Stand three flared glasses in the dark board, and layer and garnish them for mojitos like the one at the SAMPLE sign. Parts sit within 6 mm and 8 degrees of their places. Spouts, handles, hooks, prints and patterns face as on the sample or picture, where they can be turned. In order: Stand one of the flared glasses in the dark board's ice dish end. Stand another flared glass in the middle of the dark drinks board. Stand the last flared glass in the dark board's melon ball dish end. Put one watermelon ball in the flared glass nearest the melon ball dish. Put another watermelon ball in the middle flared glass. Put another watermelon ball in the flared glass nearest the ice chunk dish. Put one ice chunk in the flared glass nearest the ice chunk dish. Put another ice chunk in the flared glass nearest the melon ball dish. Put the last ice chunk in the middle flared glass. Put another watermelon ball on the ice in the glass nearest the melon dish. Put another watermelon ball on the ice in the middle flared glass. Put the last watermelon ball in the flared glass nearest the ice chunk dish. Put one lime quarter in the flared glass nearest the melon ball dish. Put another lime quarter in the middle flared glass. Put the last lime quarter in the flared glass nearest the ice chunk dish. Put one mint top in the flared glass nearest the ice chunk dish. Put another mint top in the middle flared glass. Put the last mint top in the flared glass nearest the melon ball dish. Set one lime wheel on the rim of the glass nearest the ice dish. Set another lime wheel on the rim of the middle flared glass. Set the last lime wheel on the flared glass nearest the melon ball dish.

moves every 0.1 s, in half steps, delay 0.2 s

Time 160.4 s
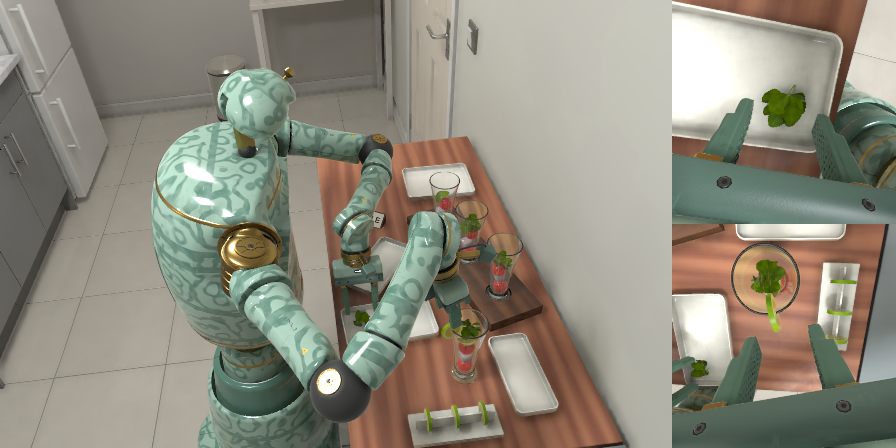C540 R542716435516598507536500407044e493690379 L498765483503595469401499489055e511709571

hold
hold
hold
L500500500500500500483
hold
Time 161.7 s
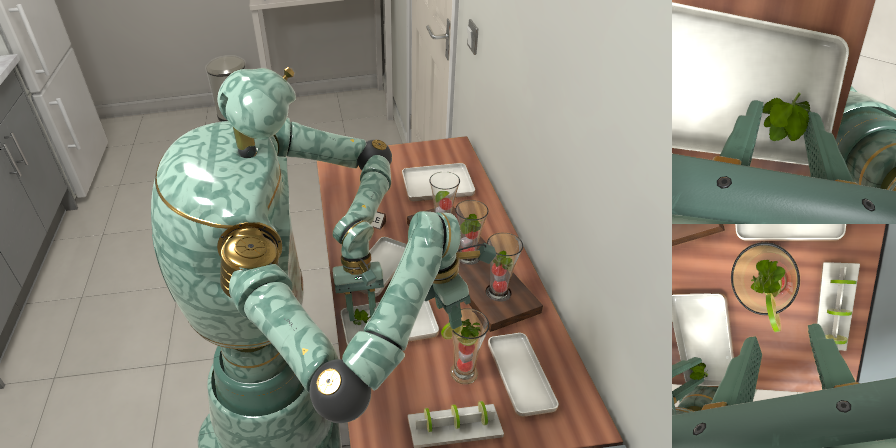C540 R542716435516598507536500407044e493690379 L499765482504595469401500488038e510712570

L512396520502488500500
L526402538502480502500
L540414553502470502500
L548424566502464502500
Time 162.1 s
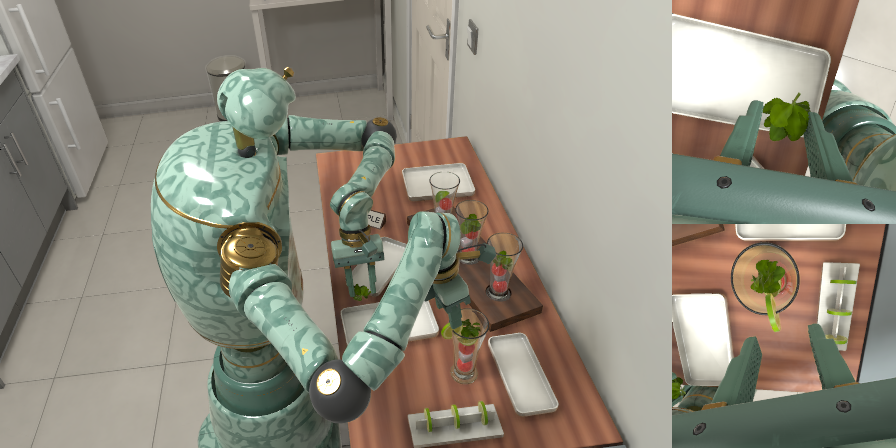C540 R542716435516598507536500407044e493690379 L500746485506595470402500482038e513697571

L552434573504462501500
L557440576504460501500
L559446580502460502500
L560450582502460502500
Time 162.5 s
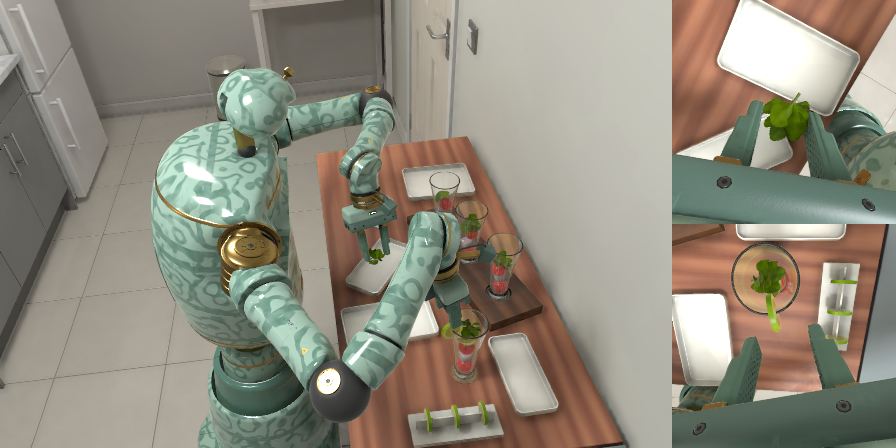C540 R542716435516598507536500407044e493690379 L510730498512596474409500458038e512681583

L560454584505460503500
L561458586505462503500
L561462586502462502500
L561464586502462502500
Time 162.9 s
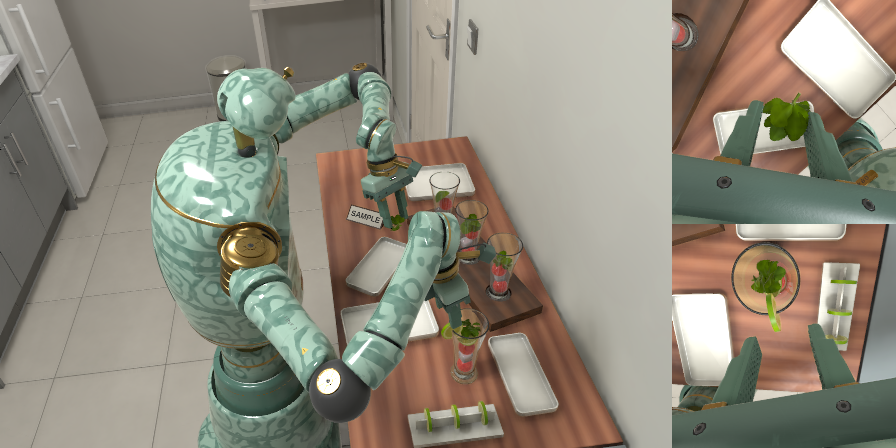C540 R542716435516598507536500407044e493690379 L523720516517596480425500434038e506672597

L563466587502460502500
L563470587503460504500
L563476589503460504500
L561484589502462502500
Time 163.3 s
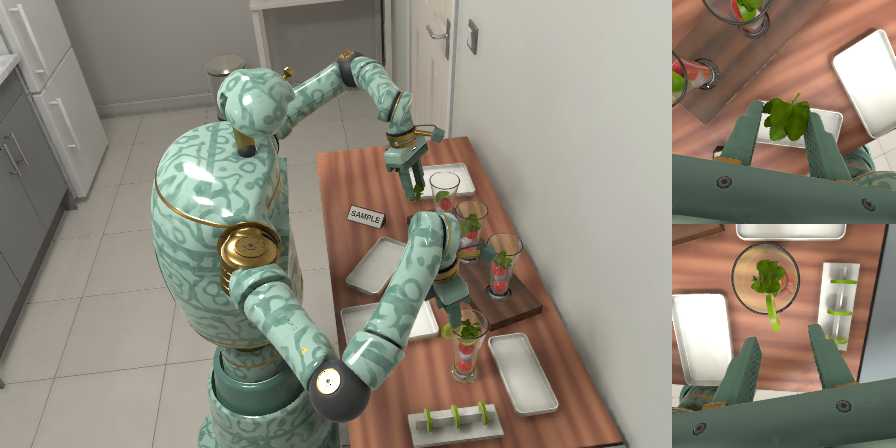C540 R542716435516598507536500407044e493690379 L536713534520597486446499416038e499667607

L561494589502462502500
L561508588502464502500
L552534573502470502500
L538558554502480502500
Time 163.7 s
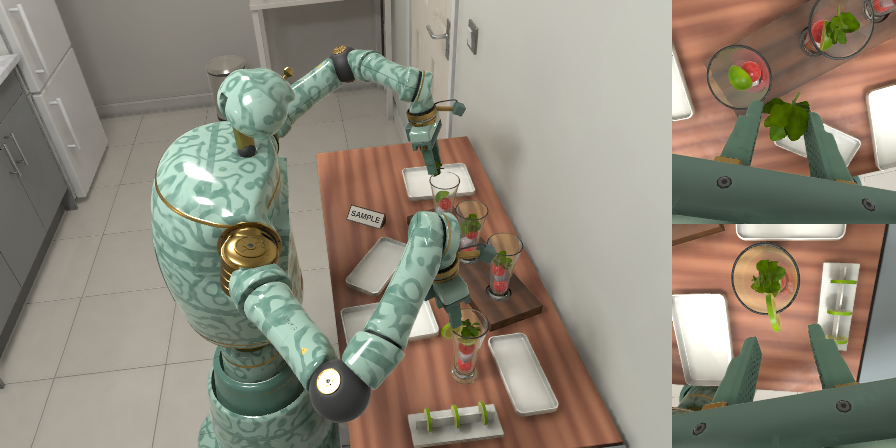C540 R542716435516598507536500407044e493690379 L549710553521598493472499404038e494666613

L520566529502490500500
L506562509
L500552498
L498540498
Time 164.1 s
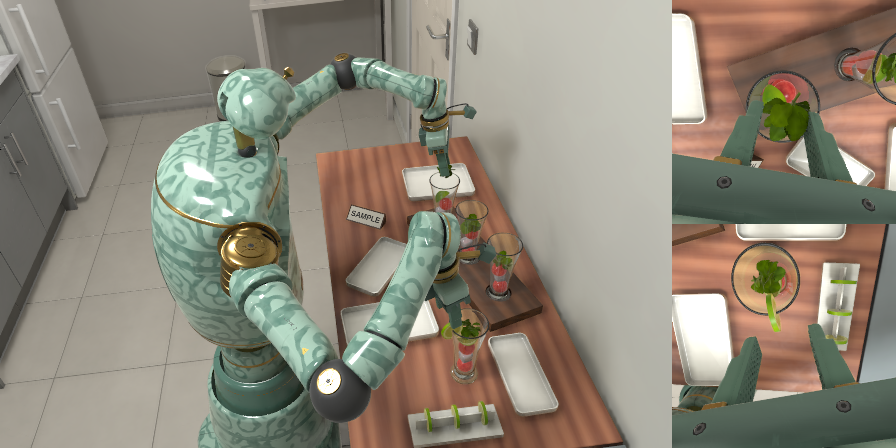C540 R542716435516598507536500407044e493690379 L555722563520598497484500401038e494673616

L498522500
L498508500
hold
hold
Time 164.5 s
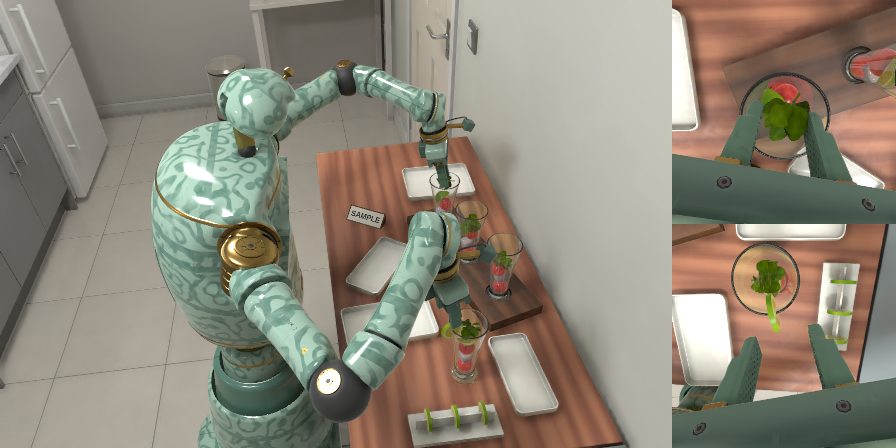C540 R542716435516598507536500407044e493690379 L555729563520598497484500401038e494678616

L500498500500500500505
hold
hold
hold
hold
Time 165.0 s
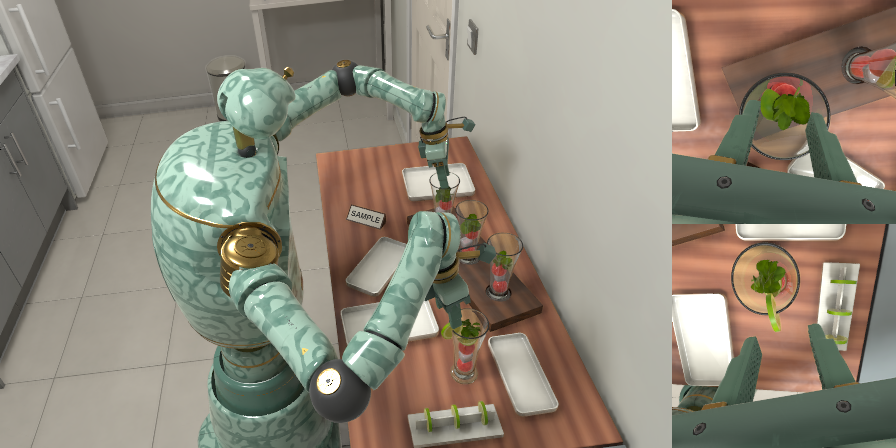C540 R542716435516598507536500407044e493690379 L555729562520598497484500401043e494678616

hold
R502506489500510500473 L498476498
R503512477498518502500 L496450501
R503514473499528504500 L488432511500496500500
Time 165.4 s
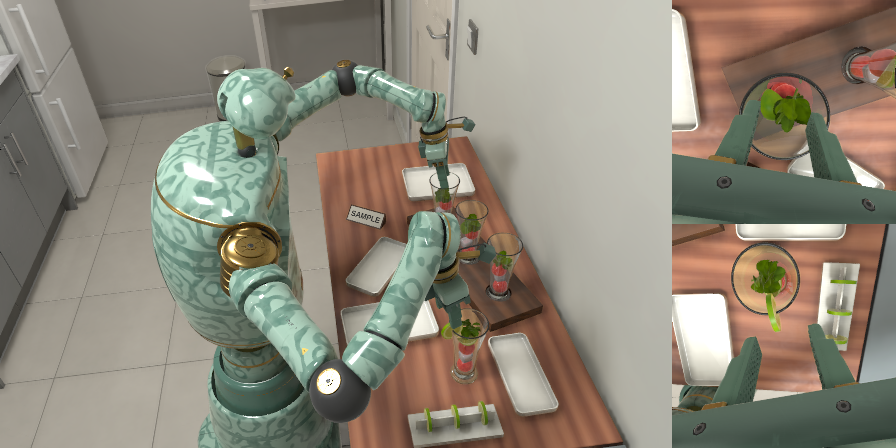C540 R542716435516598506536500407043e493690379 L555729562520598497484500401043e494678616

R501512475501534504500 L475432526500490502500
R502512479500538502500 L455448550498486502500
R502512479498538502500 L437470570498484502500
R502512479499538504500e498500498 L425490581500480502500e423492561
